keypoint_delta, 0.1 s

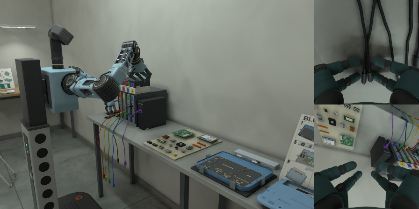R -77 202 1381, 28 85 45, -85 -1 53, 36, tips 19 -26 111, 19 26 111, -19 18 131, -19 -19 131. L -391 568 1965, 0 100 0, 53 0 -85, 23, tips 19 20 109, 19 -20 109, -19 -20 109, -19 20 109. Base. Camera 1324, 0 24 97, 100 1 0

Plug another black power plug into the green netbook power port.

R500500500504500497496500502t500500500i500500500m500500500r500500500 L500505498499500505504500497t500500500i500500500m500500500r500500500
